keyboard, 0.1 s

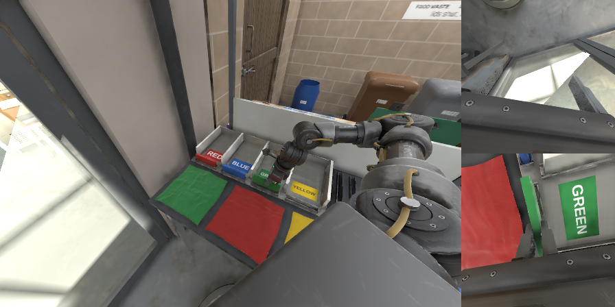R 172 575 431, -25 96 13, 48 0 88, 11. L -531 308 -52, 0 100 0, -85 0 -52, 110. Base. Head -32 43. Camera 643, 0 68 73, 100 0 0

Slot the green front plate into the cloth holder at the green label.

R> f3 j1 x11
